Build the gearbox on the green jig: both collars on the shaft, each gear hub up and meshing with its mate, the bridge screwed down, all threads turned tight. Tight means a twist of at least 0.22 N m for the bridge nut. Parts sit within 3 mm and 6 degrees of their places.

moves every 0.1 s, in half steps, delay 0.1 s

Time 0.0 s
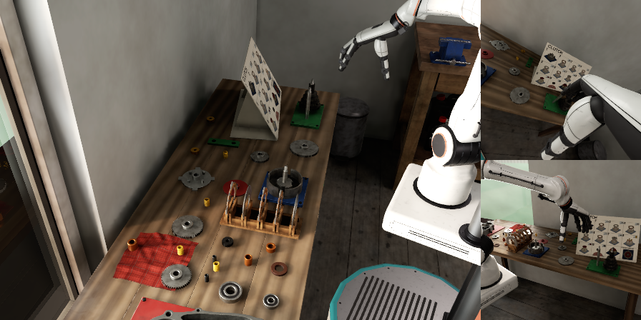C536 R611675627500600499414500551136t521485675i530648677m506649678r482650673l460647646e657592514

hold
Ri499500500m500498500
Ri497500500m500473498r500485502l500497502
Ri494500500m501437479r501441491l502469509
Ri493500499m502424446r502417458l509424494
Rm503447440r503432425l510415454
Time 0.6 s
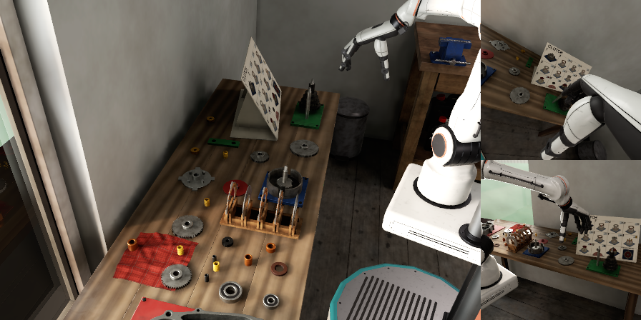C536 R611675627500600499414500551125t521485675i526648677m506615673r482624674l461637651e657592514

Rm502479459r502471436l506448436
Rm501496485r501495468l501487452
Rm500499491l500502483
Ri500501500m500500493r501500497l501502492
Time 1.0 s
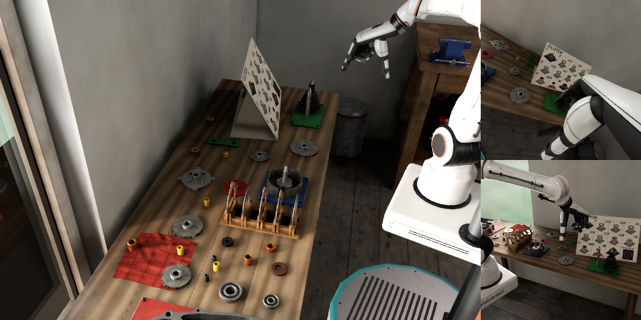C536 R611675627500600499414500551097t521484675i522643678m509562612r485557597l469554593e657592514

R491502494500504500500t500506501i500496500
R476504484498510502500t500511501i500490500
R457506468498518502500t500514501i500488500
R441508454497528504500t500513500i500489500
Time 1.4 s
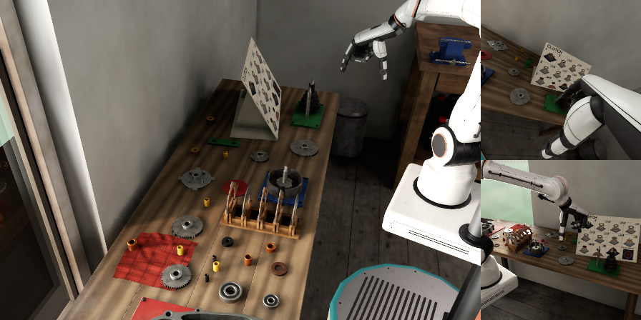C536 R609676625500600498416501554087t522491676i522637678m509562605r486557594l470556585e657592512

R436510445497532504500t500512500i500488500
R436508445497530504500t500512500i500488500
R440506445497528506500t500513500i500489500
R446506446499528506500t500512500i500488494
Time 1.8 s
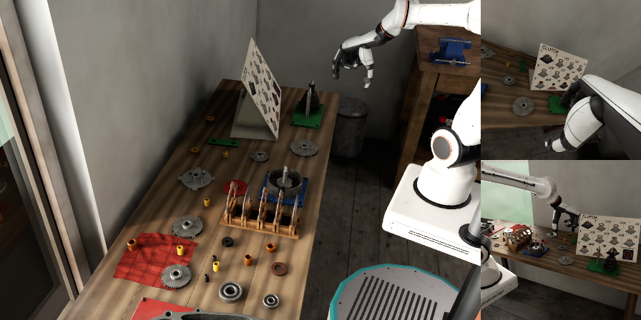C536 R595678614498600496430501572063t522507677i522621678m509562605r486557594l470556585e663593503

R452506447499528506500t500509498i500488487
R454506448497526506500t500509493i501488480
R456506448495526505500t501510485i502490485
R454506448497526506500t501508485i501497492
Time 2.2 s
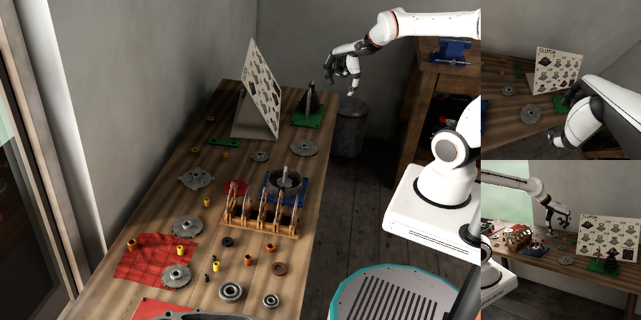C536 R584680602494600496446500584039t522522674i522604664m509562605r486557594l470556585e671595499

R454506446497526506500t500503491i501497498
R453506440497528506500t500505492i500497500
R454508436497530506500
R451508429497532506500
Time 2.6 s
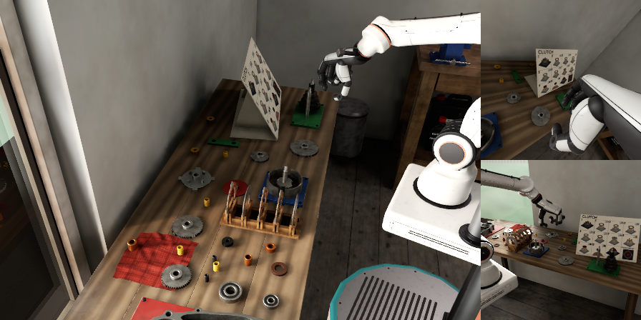C536 R574681590489599497465499594028t523531659i524598656m509562605r486557594l470556585e678596503

R448510422497536506500t501502499
R449510416497536508500t501502500
R449510415497536508500
R454512413497536506500t500502500
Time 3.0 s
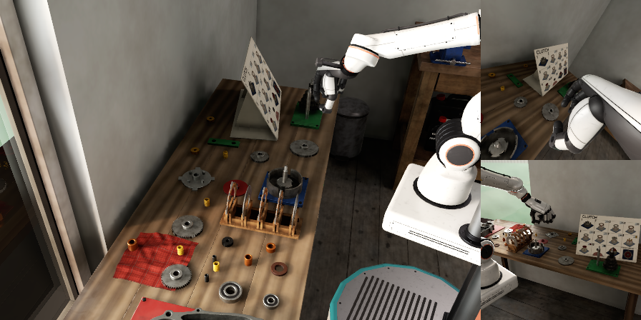C536 R562683573484599500491498600023t523535655i524596657m509562605r486557594l470556585e677594513

R458514412495536505500
R458514410495536505500
R460516410497534504500
R462518409497534504500
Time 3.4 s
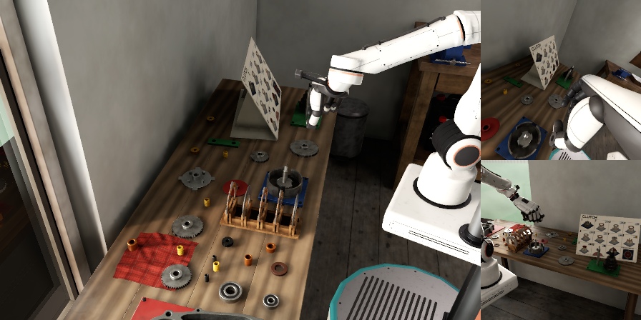C536 R552685554479598506519498598021t524536655i524596657m509562605r486557594l470556585e663592520

R465518407497534506500
R466520409497534506500
R468520410497534504500
R468522410497534504500
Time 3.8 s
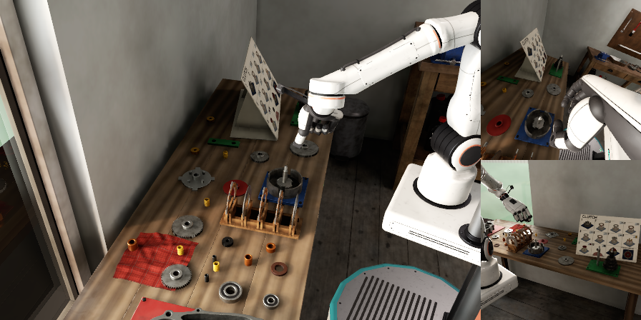C536 R544688534477596514544498590021t524536655i524596657m509562605r486557594l470556585e643593516

R467524407497532504500
R466526409499532504500
R468526412499532504500
R468530412499532504500
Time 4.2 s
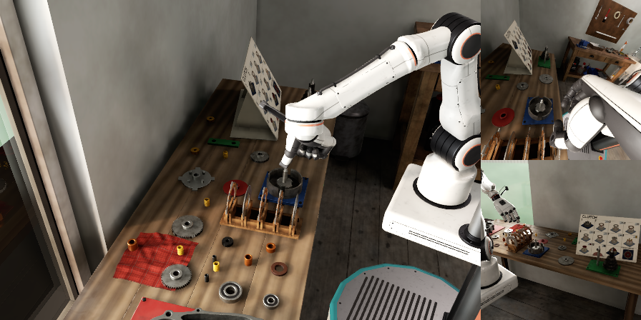C536 R537693514479595522566498575021t524536655i524596657m509562605r486557594l470556585e624599507

R466532413499532504500
R465538415500534502500
R467544419500534502500
R466554421499534504500
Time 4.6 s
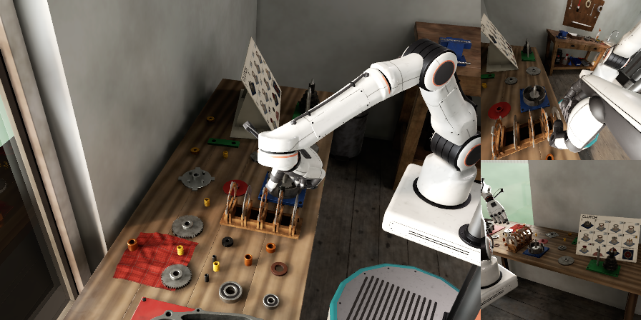C536 R530700494483594530583497556021t524536655i524596657m509562605r486557594l470556585e606611495

R467564430499534504500
R472576447502534502500
R478586464502534502500
R484594487500530502500
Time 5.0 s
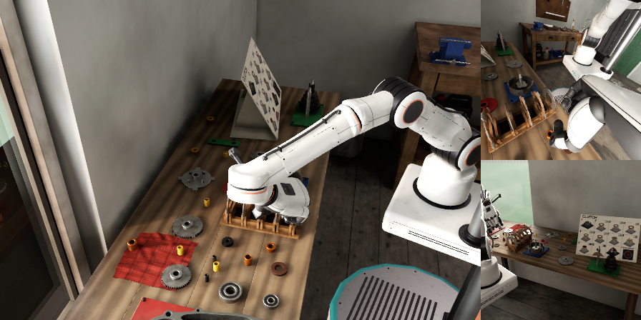C536 R524713479490592537595497532021t524536655i524596657m509562605r486557594l470556585e590631486

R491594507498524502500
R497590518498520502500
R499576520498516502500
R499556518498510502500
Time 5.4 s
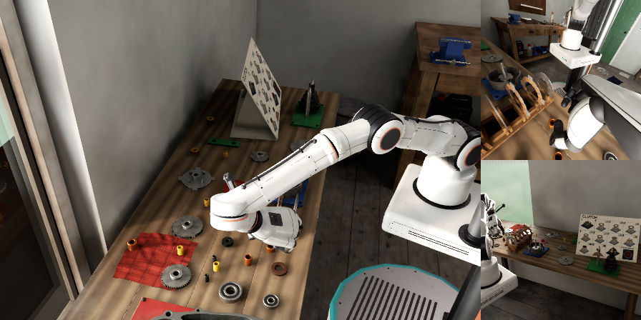C536 R522734478497591542599497513021t524536655i524596657m509562605r486557594l470556585e581647485

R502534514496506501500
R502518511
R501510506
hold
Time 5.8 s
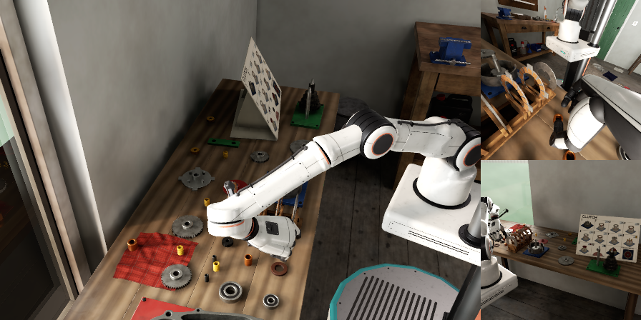C536 R522743481499591541600498507021t524536655i524596657m509562605r486557594l470556585e579650486

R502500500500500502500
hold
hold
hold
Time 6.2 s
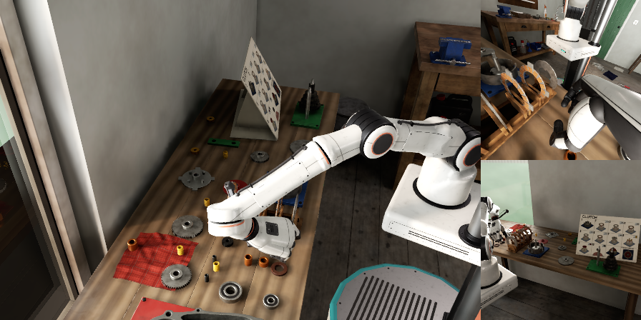C536 R522743481498591541600499507021t524536655i524596657m509562605r486557594l470556585e579650486

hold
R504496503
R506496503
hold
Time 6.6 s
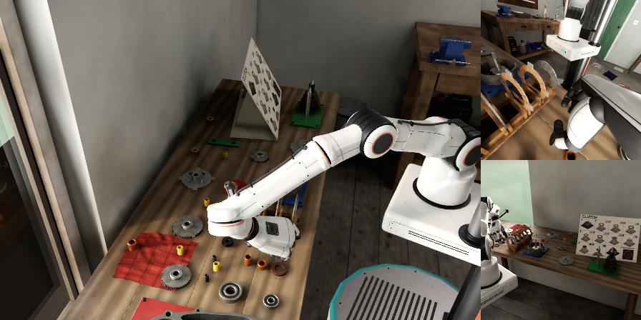C536 R522743481498591541600499507021t524536655i524596657m509562605r486557594l470556585e579650486

hold
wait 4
R500498500
R496500499
R494502499
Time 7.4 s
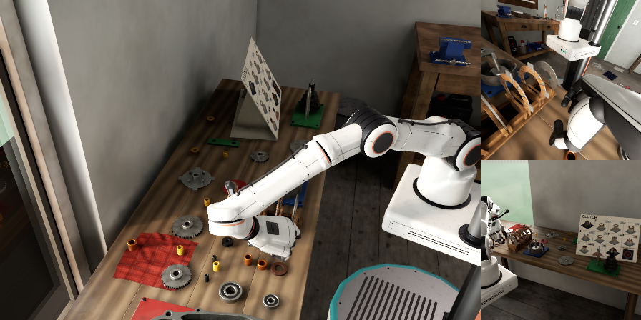C536 R522743481498591541600499507021t524536655i524596657m509562605r486557594l470556585e579650486

R492504499
R492504499500500500500
R494504497
R494506499500500500500
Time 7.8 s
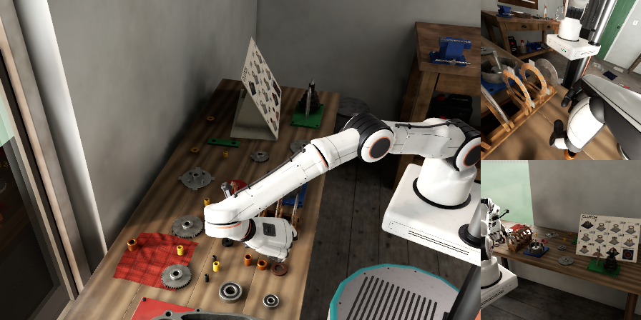C536 R520744481499591541600498506021t524536655i524596657m509562605r486557594l470556585e578654486

R494506499
R498508500
R500508500
R500508500
